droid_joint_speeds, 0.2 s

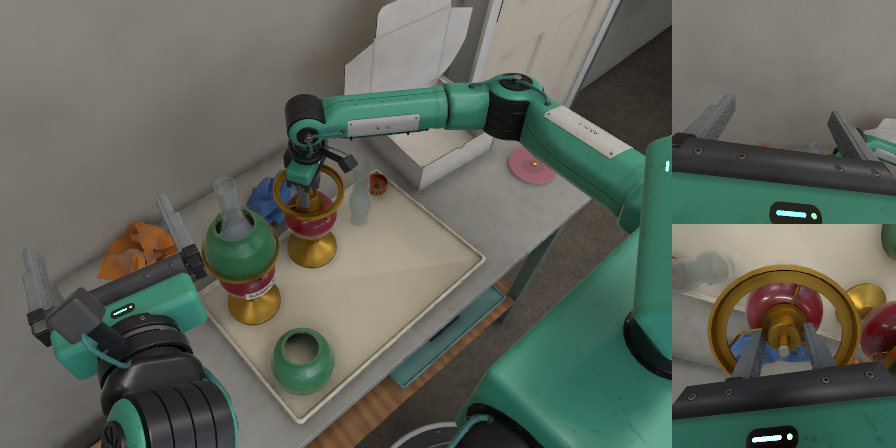R joints 80 14 -85 72 -100 89 -153, 677 -23 218, 0 0 -100, -51 86 0, 46. L joints 43 66 20 138 -111 80 35, 452 377 690, 98 -19 -7, -19 -98 2, 110. Torso joints 802. Base. Camera 102 391 1101, 44 -37 -82, -64 -77 1

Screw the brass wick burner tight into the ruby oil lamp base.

[-0.06, 0.00, 0.07, -0.03, -0.04, 0.02, -0.67, 0.58, -0.01, 0.00, 0.00, 0.00, 0.00, 0.00, 0.00, 0.00, 0.002, 0.000, 0.000, 0.00]
